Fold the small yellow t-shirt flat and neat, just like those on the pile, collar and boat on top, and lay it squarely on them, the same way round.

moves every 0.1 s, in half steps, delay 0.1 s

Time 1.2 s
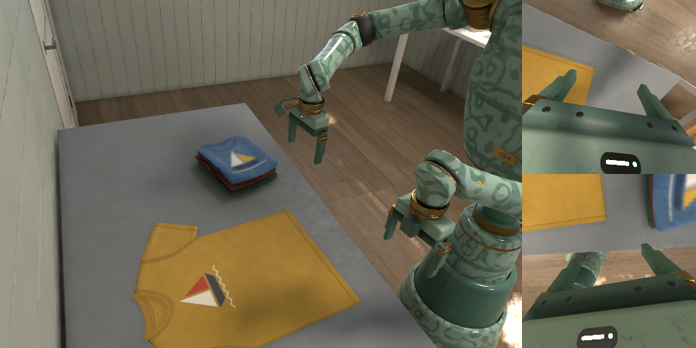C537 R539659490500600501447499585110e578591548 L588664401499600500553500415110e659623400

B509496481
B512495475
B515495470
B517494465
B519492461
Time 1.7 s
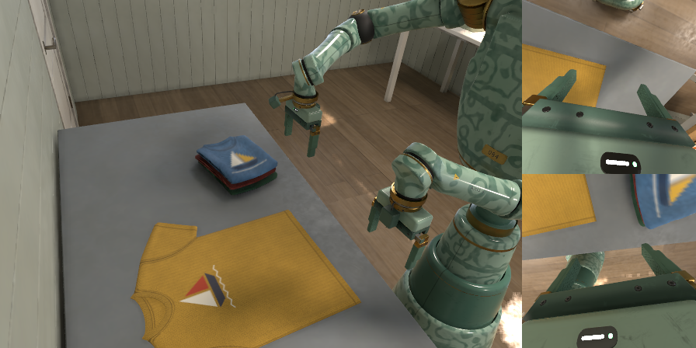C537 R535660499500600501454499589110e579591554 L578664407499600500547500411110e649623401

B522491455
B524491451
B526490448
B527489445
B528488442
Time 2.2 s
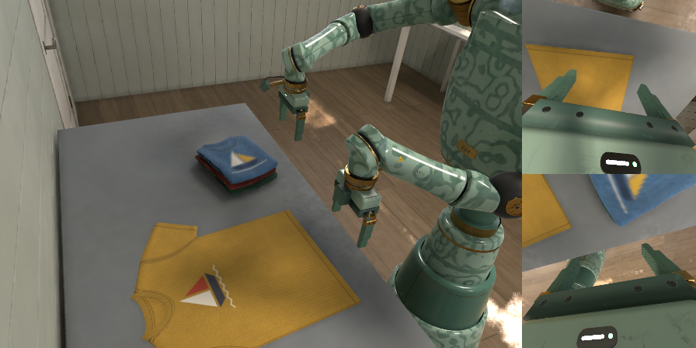C537 R530660521501600501469499595110e582591568 L557664423499600500531500405110e626623405

B529488440
B530488439
B530488438
B530488438
B530487438
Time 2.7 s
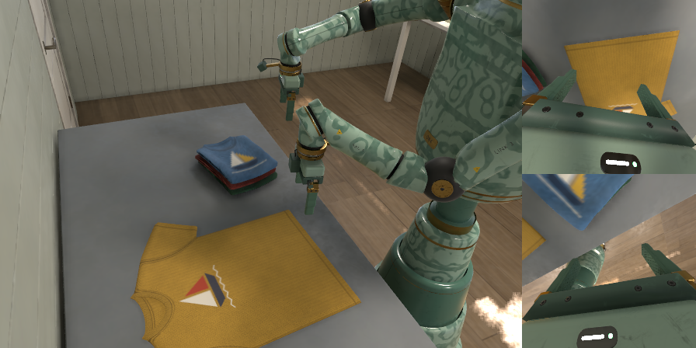C537 R529660551501600501491500600110e591591585 L533664449500600500509500400110e597623416

B530487439
B529488442
B528489443
B526490445
B525490449
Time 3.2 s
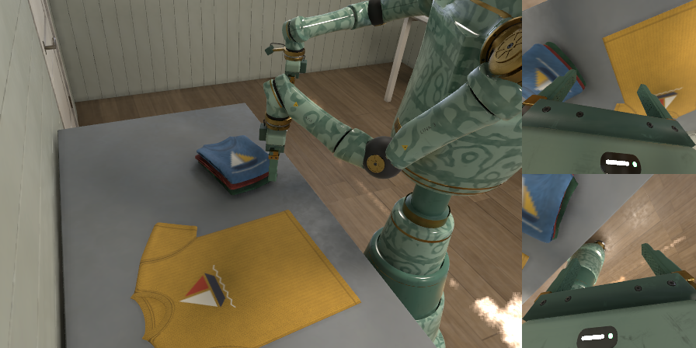C537 R535660580501600500513500599110e603591600 L517664480500600500487500401110e571623434

B523491453
B521492458
B518493462
B516493467
B514495473
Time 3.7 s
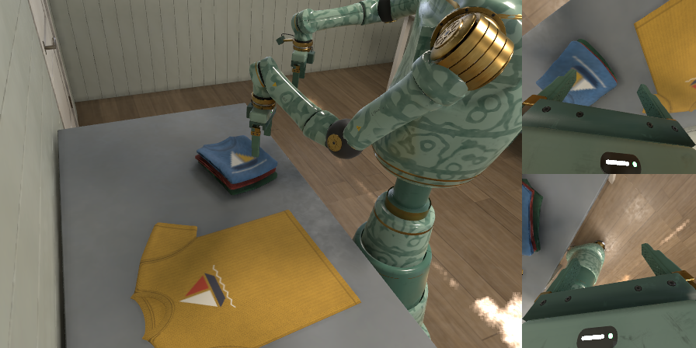C537 R544660601501600500530500595110e614591609 L509664506500600500470500405110e555623451

B511496478
B508497484
B505498490
hold
hold
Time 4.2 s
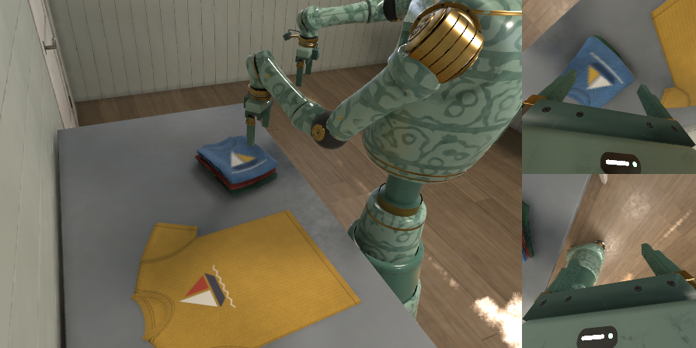C537 R549660610501600500537500593110e619591612 L507664517500600500463500407110e548623459

hold
R501496488500498500500 L495496491500506500500
R499494474500496500496 L490494483500512500496
R497492458500494500500 L483490470500518500500
R496490444500490500493 L475488460500524500497
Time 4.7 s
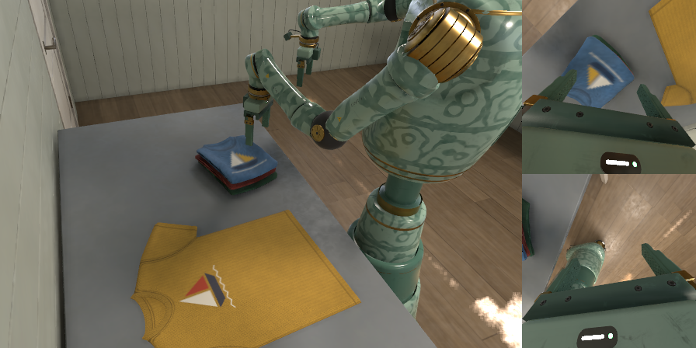C537 R549659607501600500536500593110e619591612 L506664516500600501459500409106e548623458

R496486432500488500500 L471484453500530500500
R496484424500488500496 L466484447500534500496
R495484422500488500500 L466484443500534500500
R495484420500488500497 L464482444500536500497
R497486420498486500500 L466482445500536500500
